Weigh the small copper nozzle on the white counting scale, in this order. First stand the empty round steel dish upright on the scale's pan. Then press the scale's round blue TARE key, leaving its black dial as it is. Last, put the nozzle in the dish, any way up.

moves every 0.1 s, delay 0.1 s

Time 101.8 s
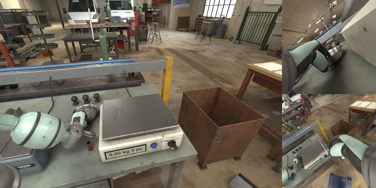C532 R570512295429568521552528581000t533578595i529610621m506540564r490538559e634528220 L422637396485579560519562424026t515474624i521433625m504433625r488432622e388554312

L499500499t500495500i500505500m500504500r500505500
Li500505500r500505500
Lt500496500i500505500m500504500r500505500
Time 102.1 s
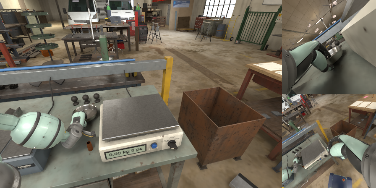C532 R570512295429568521552528581000t533578595i529610621m506540564r490538559e634528220 L422638396485579560520562424023t515472624i521435625m504434625r488434622e388554312

Lt500496500i500505500m500504500r500505500
Lt500496500i500505500m500504500r500505500
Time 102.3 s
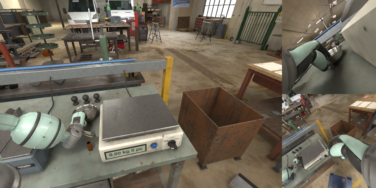C532 R570512295429568521552528581000t533578595i529610621m506540564r490538559e634528220 L422638396485579560519562424017t515469624i521438625m504437625r488437622e388554312

Lt500496500i500505500m500504500r500500499
L499499498t500496500i500506500m500504500r500499499
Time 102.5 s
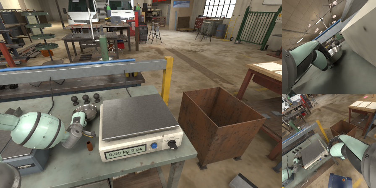C532 R570512295429568521552528581000t533578595i529610621m506540564r490538559e634528220 L422638396485579560519562424011t515467624i521441626m504439625r487439622e388554312

Lt500496500i500506500m500504500
Lt500496500i500501499m500504500
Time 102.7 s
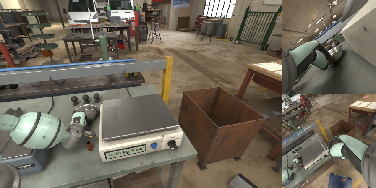C532 R570512295429568521552528581000t533578595i529610621m506540564r490538559e634528220 L422638396485579560519562424007t515464624i521443626m504442625r487438621e388554312

Lt500496500i500500499m500504500
Lt499495500m500505500
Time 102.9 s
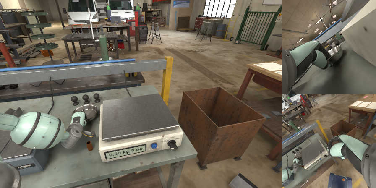C532 R570512295429568521552528581000t533578595i529610621m506540564r490538559e634528220 L422637396485579560519562424003t516462624i521445626m504444625r487438621e388554312

Lt500493497i499507498m500502499
Lt502478490i499517494m500506496r500502499
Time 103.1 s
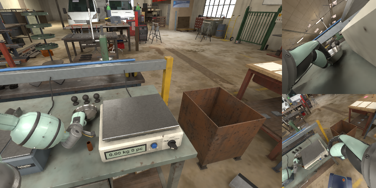C532 R570512295429568521552528581000t533578595i529610621m506540564r490538559e634528220 L422637396485579560519562424001t515461625i521444626m504445626r487438621e388554312

Lt505465479i498525488m501511493r501504499
Lt506462477i498526487m501512493r501505499
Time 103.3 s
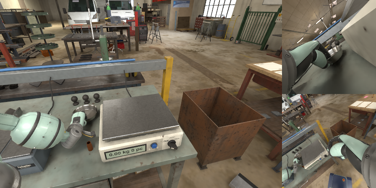C532 R570512295429568521552528581000t533578595i529610621m506540564r490538559e634528220 L422638396485579560519562424000t515459624i522446626m504446625r487438621e388554311

L499498499
L499493499t505464478m500512493
L499485499500502500500i498526486r500505498
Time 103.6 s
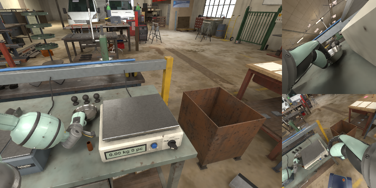C532 R570512295429568521552528581000t533578595i529610621m506540564r490538559e634528220 L422638396485579559519561424000t516458623i521446626m505446625r488439621e388554311

L499472499500505500500
L499458499501508500500
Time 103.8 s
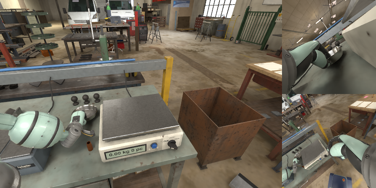C532 R570512295429568521552529581000t533578595i529610621m506540564r490538559e634527220 L422635396485579559519561423000t516458623i521445626m504446625r488440621e386553310

L498448498501511500500
Re500505505 L499444497501514500500e482485469
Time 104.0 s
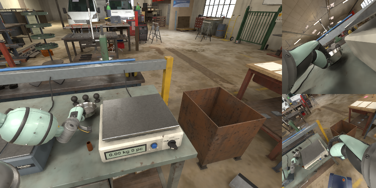C532 R570512295429568521552529581000t533578595i529610621m506540564r490538559e634527219 L422627396489579560514561422000t516458623i521445626m504446625r488440621e383548304

L502443497501516500500
L508445496501517499500
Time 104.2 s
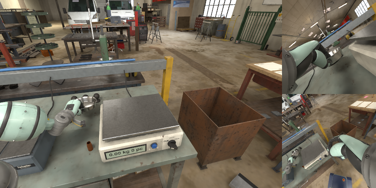C532 R570512295429568521552528581000t533578595i529610621m506540564r490538559e634528220 L422615396494579560506561421000t516458623i521445626m504446625r488440621e377544296

L517453493501517499500
L526460491502518499500
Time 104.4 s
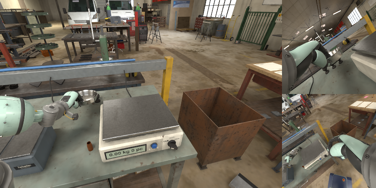C532 R570512295429568521552528581000t533578595i529610621m506540564r490538559e634528220 L424604395502580560497560420000t516458623i521445626m504446625r488440621e374541288

L536470487502518500500
L543480485501517500500
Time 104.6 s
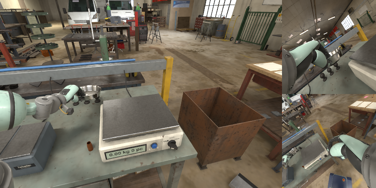C532 R570512295429568521552528581000t533578595i529610621m506540564r490538559e634528220 L430595393511579560486561422000t516458623i521445626m504446624r488440620e373539283

L547489484500516499500
L549495483501516499500
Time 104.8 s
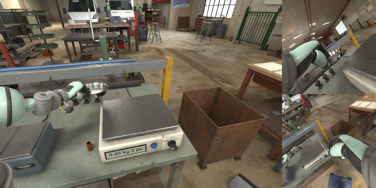C532 R570512295429568521552528581000t533578595i529610621m506540564r490538559e634528220 L439591391518579558476561424000t516458623i521445626m504446624r488441620e373538283

L549498483501515500500
L549498483501514500500
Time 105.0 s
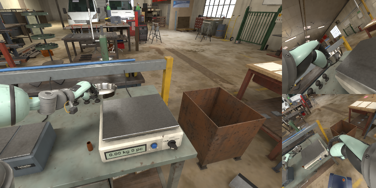C532 R570512295429568521552528581000t533578595i529610621m506540564r490538559e634528220 L451590387525579555468561428000t516458623i521445626m504446624r488441620e373538286

L549499483501514499500
L550500483501514499500
